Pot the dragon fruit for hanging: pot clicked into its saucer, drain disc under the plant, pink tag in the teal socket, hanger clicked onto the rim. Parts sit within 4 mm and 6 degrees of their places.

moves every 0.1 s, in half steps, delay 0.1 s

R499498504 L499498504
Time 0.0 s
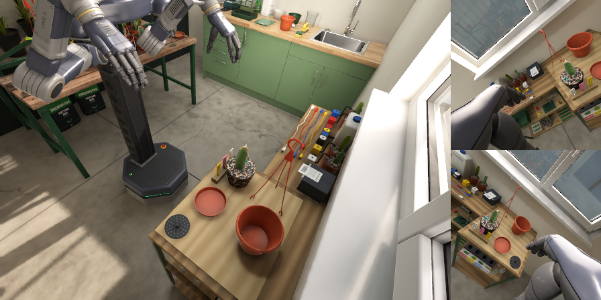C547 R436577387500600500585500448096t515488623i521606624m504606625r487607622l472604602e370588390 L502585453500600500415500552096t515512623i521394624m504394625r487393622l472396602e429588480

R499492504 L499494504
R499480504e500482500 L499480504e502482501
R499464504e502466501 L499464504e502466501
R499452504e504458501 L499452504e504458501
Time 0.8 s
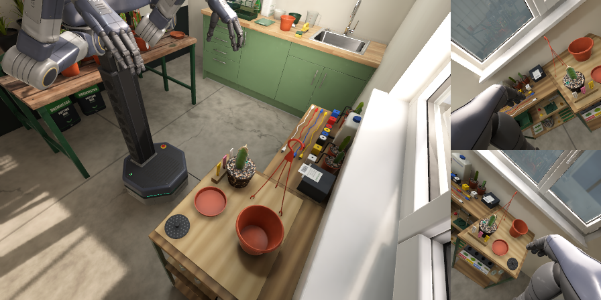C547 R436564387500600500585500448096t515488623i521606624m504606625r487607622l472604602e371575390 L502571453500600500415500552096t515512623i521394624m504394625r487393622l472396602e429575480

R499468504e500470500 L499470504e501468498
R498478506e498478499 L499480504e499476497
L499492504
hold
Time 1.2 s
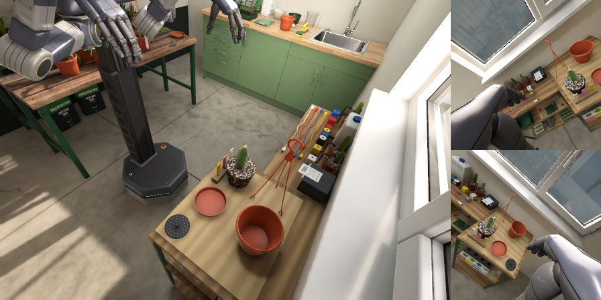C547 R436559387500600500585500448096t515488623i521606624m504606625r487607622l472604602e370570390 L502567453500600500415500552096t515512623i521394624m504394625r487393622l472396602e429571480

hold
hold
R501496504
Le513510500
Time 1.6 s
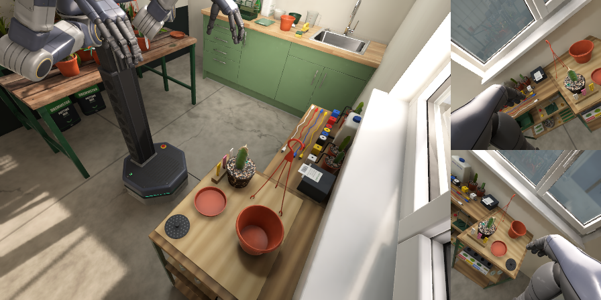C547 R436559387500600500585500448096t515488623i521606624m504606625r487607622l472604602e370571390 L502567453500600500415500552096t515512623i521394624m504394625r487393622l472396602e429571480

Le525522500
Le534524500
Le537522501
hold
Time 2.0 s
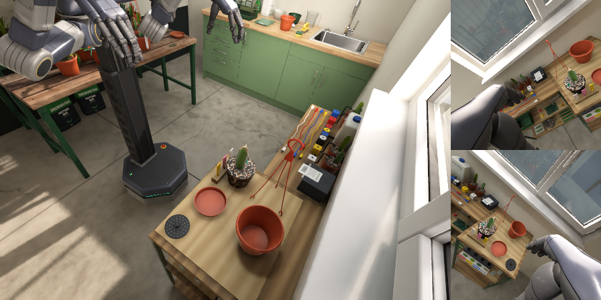C547 R436559387500600500585500448096t515488623i521606624m504606625r487607622l472604602e370570390 L502567453500600501415500552096t515512623i521394624m504394625r487393622l472396602e435576480

hold
hold
hold
B502496500
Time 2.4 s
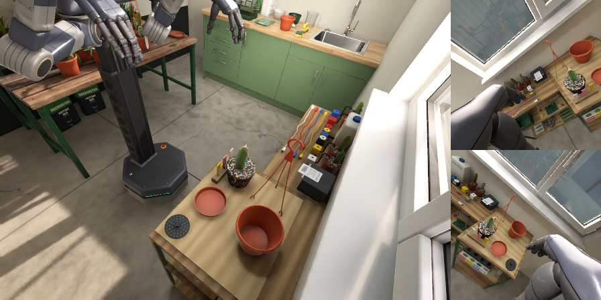C547 R436559387500600500585500448096t515488623i521606624m504606625r487607622l472604602e370570390 L501567453500600500415500552096t515512623i521394624m504394625r487393622l472396602e436576480

B507490500
B512482500
B517474500
B522466501
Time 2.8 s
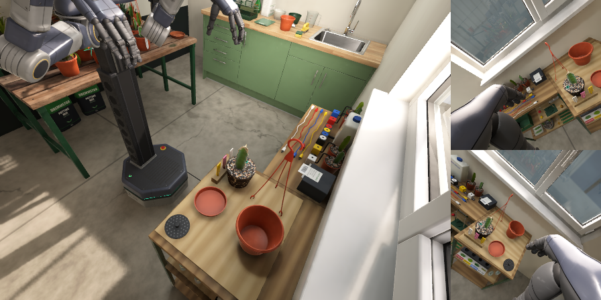C547 R437559380500600500585500448096t515488623i521606624m504606625r487607622l472604602e371571382 L502567446500600500415500552096t515512623i521394624m504394625r487393622l472396602e436576471

B526460501
B530454500
B532450500
B534447501
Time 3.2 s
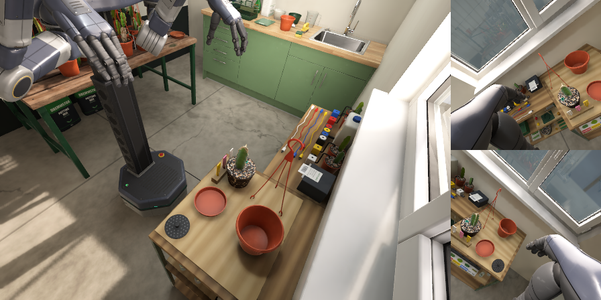C547 R438559356500600500586500448096t515488623i521606624m504606625r487607622l472604602e372571358 L503567421500600500415500552096t515512623i521394624m504394625r487393622l472396602e437576448

B536445501
B538443500
B538442500
B537443501
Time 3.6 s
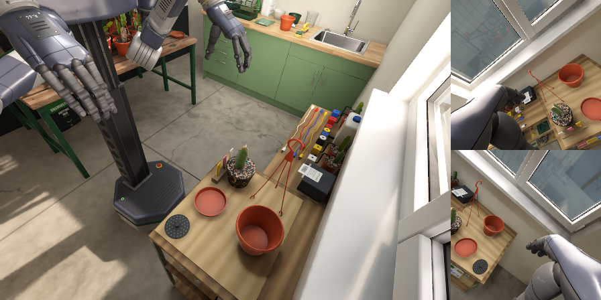C547 R439559326500600500586500448096t515488623i521606624m504606625r487607622l472604602e373571329 L504567392500600500414500552096t515512623i521394624m504394625r487393622l472396602e438576419

B535446501
B533449500
B530453500
B527458501
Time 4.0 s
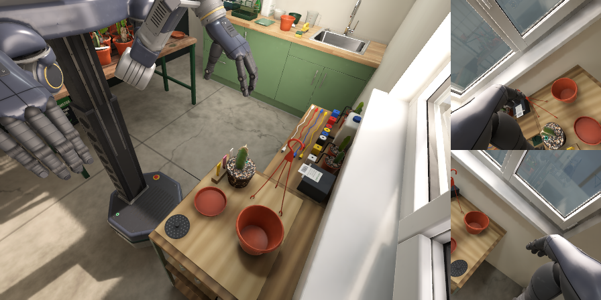C547 R440559299500600500586500448096t515488623i521606624m504606625r487607622l472604602e374570302 L505567365500600501414500552096t515512623i521394624m504394625r487393622l472396602e439576392

B524464501
B520470500
B515478500
B509486500
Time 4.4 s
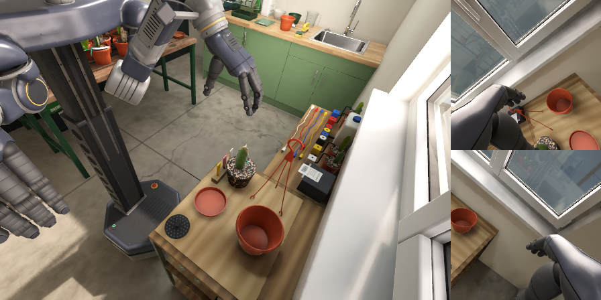C547 R441559284500600501586500449096t515488623i521606624m504606625r487607622l472604602e375570288 L506567350500600501414500552096t515512623i521394624m504394625r487393622l472396602e439576378

B504493500
hold
hold
hold
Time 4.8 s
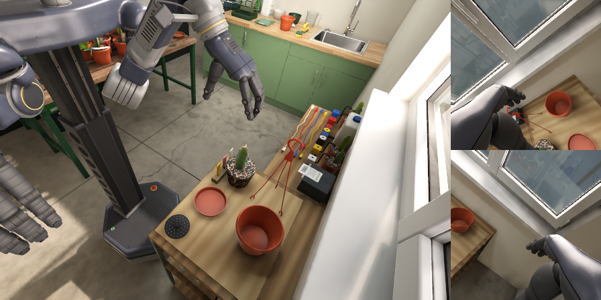C547 R440559282500600500586500449096t515488623i521606624m504606625r487607622l472604602e375570284 L505567348500600500414500551096t515512623i521394624m504394625r487393622l472396602e439576374

hold
hold
hold
hold
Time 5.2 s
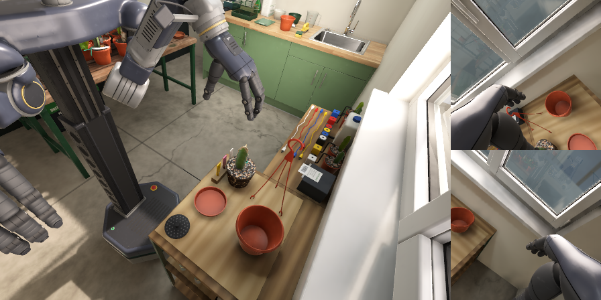C547 R441559281500600500586500449096t515488623i521606624m504606625r487607622l472604602e375571284 L506567347500600500414500552096t515512623i521394624m504394625r487393622l472396602e439576374

hold
hold
R518520516498496499500t500502501i500498501m500498500r500498500l500498501e489506501 L525498527492504504500e506480500
R538546525497492497500t500510501i500490501m500489500r500489500l500492504e477510501 L554498548487508508500e511456504
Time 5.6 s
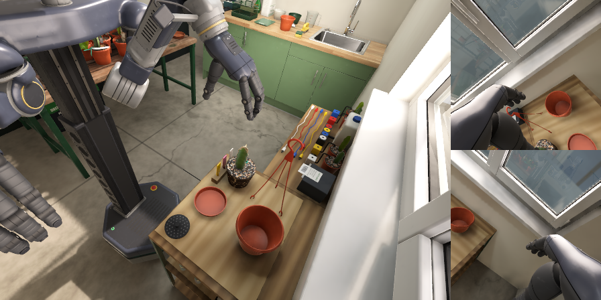C547 R442561282500600500586500450096t515488623i521605624m504606625r487606622l472604603e374571284 L507567349499600498415500553096t515512623i521394624m504394625r487393622l472396602e440574374

R554562534495490494500t500511501i500489501m500488500r500488500l500492504e472510502 L574500565482512511500e537444509
R563570539495490494500t500513500i500488500m500488500r500489500e485516500 L584500574479514512500e564448518
R565576541495488494500t500512500i500489500m500488500r500488500l501494503e509532499 L588500580479514512500e588456527
R565576541495488494500t500513500i500489500m500488500r500488500l501487503e524546497 L587500577479514512500e595456538
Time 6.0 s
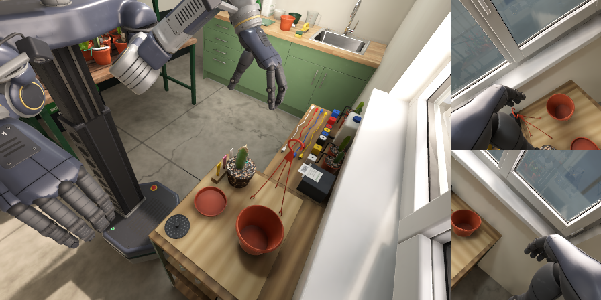C547 R455576289504600496590495457071t515504624i521589626m504590625r488591622l472595607e371574284 L524567363488598485421500561096t515512623i521394624m504394625r487393622l472396602e452563378

R565576541495488494500t500507500i500495500m500494500r500490500l500489502e534550498 L586500575479514512500
R563576541495488494500t500505500i500496500m500495500r500495500l500493501 L583498576479514514500
R563574539494488494500t500505500m500499500l500498500e541558504 L581500582479514514500
R563572541494488494500t501521497i500489499m500494499 L580500588477514512500
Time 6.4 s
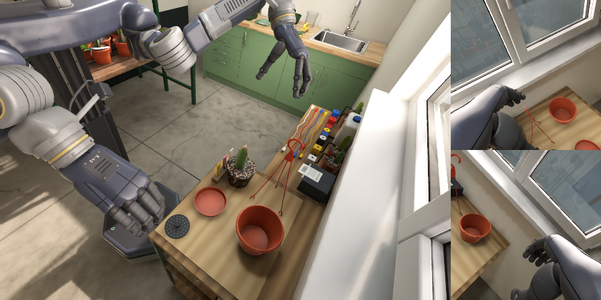C547 R468591296507600494593491464056t515512624i521583626m504583625r488581622l472584609e377582283 L541567376477594473427501568096t515512623i521394624m504394625r487393622l472396602e469557387

R562576542495486494500t500505500i500497500m500498500 L572502592477514512500
R563576541495488494500t500495500i500501500 L564502597477514514500
R563574539494488492500i500504500 L553500600477514514500
R561574538494488494500e535540515 L542500599479512512500
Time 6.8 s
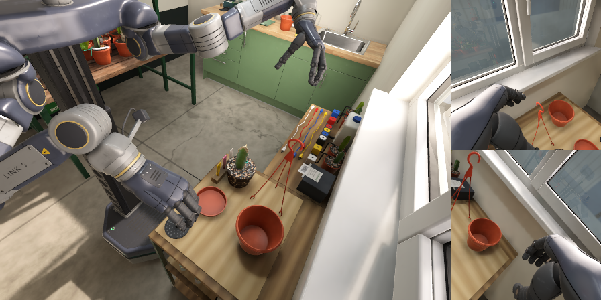C547 R484610305513599491596485475050t515516624i521580625m504580625r488581622l473583609e387596287 L557567398462584461436507576096t515512623i521394624m504394625r487393622l472396602e495553415

R561576538495488494500e538538518 L529500580484510510500
R561576538495488494500e540538521 L516500557489506507500
R560576536495488494500e537536522 L504500528495502503500
R561574534496488492500e538534525
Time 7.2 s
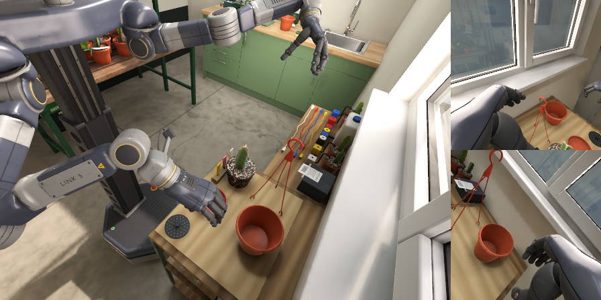C547 R499627314517598488597481485052t515513624i521580625m504580625r488581622l473583609e396604291 L562567411455578456440510579096t515512623i521394624m504394625r487393622l472396602e501554433

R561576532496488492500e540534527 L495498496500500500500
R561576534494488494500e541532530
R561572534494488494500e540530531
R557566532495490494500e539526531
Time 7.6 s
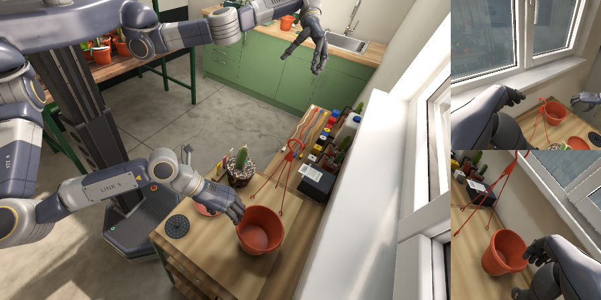C547 R513643321522597486597477495052t515513624i521580625m504580625r488581622l473583609e404611297 L562567411455578456440510579096t515512623i521394624m504394625r487393622l472396602e501554434

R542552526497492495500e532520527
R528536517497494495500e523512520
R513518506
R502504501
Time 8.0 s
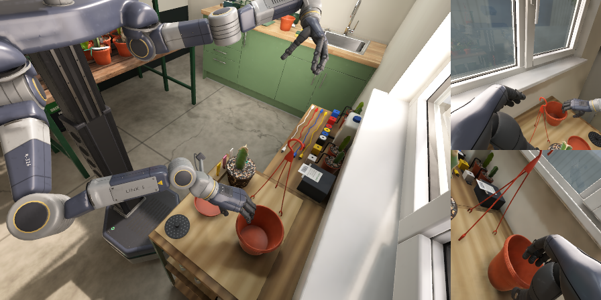C547 R520652326525596486597474500052t515513624i521580625m504580625r488581622l473583609e409614301 L562567411455578456440510579096t515512623i521394624m504394625r487393622l472396602e501554433

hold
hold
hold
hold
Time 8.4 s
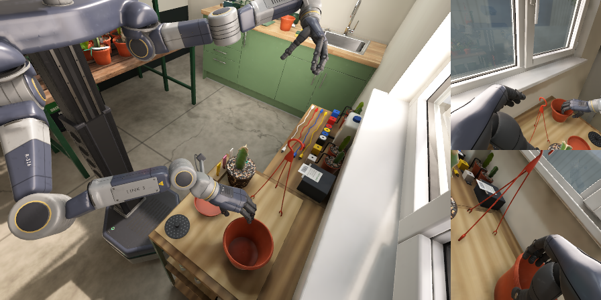C547 R520652325526596486597474500052t515513624i521580625m504580625r488581622l473583609e409614301 L561567411455578456440510579096t515512623i521394624m504394625r487393622l472396602e501554433

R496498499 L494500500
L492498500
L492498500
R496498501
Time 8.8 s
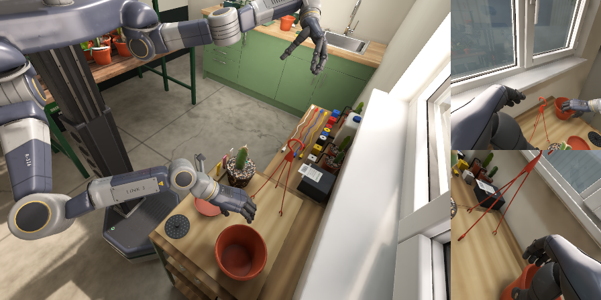C547 R520652325526596486597474500052t515513624i521580625m504580625r488581622l473583609e409614301 L561567411455578456440510579096t515512623i521394624m504394625r487393622l472396602e501554433

hold
hold
R476498476
R455498450
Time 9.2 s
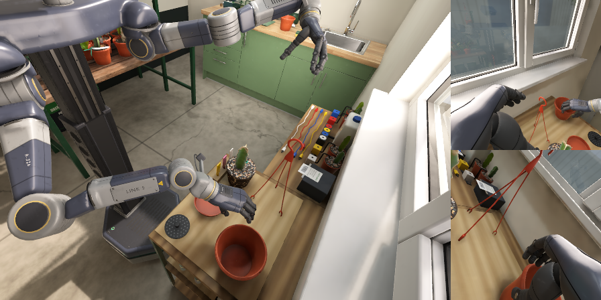C547 R520652325526596486597474500052t515513624i521580625m504580625r488581622l473583609e409614301 L561567411455578456440510579096t515512623i521394624m504394625r487393622l472396602e501554433

R439498433e434498471
R435498432e429494472
R445498441e442492478
R463498459
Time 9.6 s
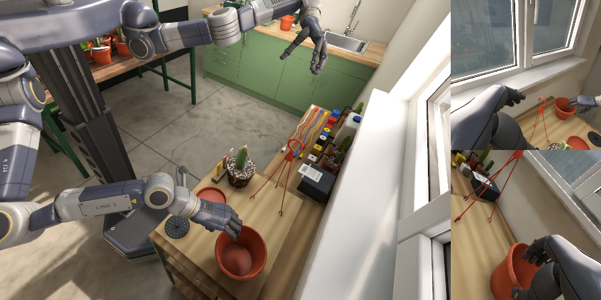C547 R506652309526595486596474500052t515513624i521580625m504580625r488581622l473583609e392614295 L561567411455578456440510579096t515512623i521394624m504394625r487393622l472396602e501554433

R481498481
R493500496
hold
hold
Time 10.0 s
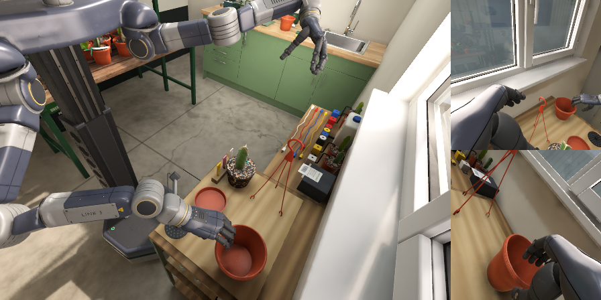C547 R504652307526596486597474500052t515513624i521580625m504580625r488581622l473583609e389614294 L561567411455578456440510579096t515512623i521394624m504394625r487393622l472396602e501554433

hold
hold
R503514499t500506500i500495500m500495500r500495500l500496500
R509532499502500501500
R511540497i500495500m500495500r500495500l500496500
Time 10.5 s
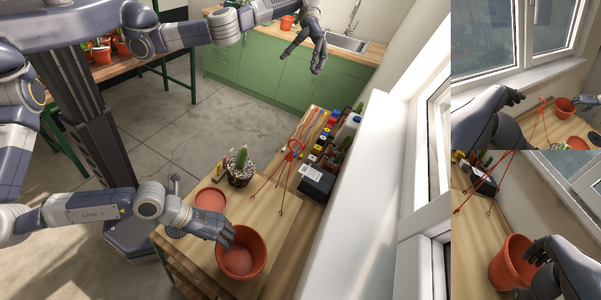C547 R505655307525596486597474499044t515517624i521577625m504576625r488578622l473580609e390615295 L561567411455578456440510579096t515512623i521394624m504394625r487393622l472396602e501554433

R511540497t500504500i500495500m500495500r500495500l500496500
R509538497t500503500m500495500r500495500l500496500
R507530498t500503500i500496500m500495500r500495500l500495500
R503516499t500503500i500496500m500495500r500495500l500495500
